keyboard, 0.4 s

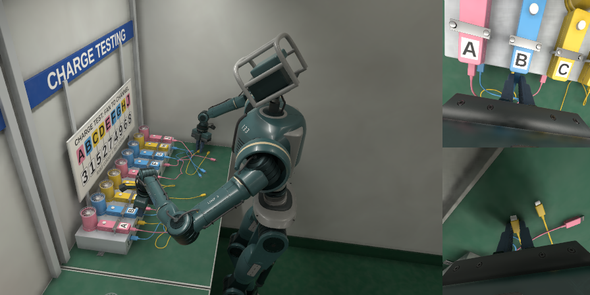R -62 1052 1635, -10 98 -15, 84 0 -55, 15. L -268 969 1009, -19 98 9, 12 -7 99, 11. Base. Camera 1068, 3 53 85, 100 -6 0

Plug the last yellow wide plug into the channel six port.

R> a1 r15 s3 i1 q3 l1 x15 L> x11
